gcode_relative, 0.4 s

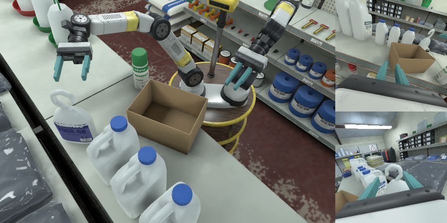R 608 -574 1513, 98 15 -9, 15 -99 0, 77. L 515 -22 1440, 73 -55 -41, -60 -80 0, 26. Camera 1190 -211 2075, -64 -4 -77, -8 100 1

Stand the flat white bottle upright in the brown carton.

T1 G91 G1 X9.4 Y1.2 Z-2.1 A-0.1 B-0.4 C-4.9 S110.0
T2 G91 G1 X-0.4 Y0.3 Z0.1
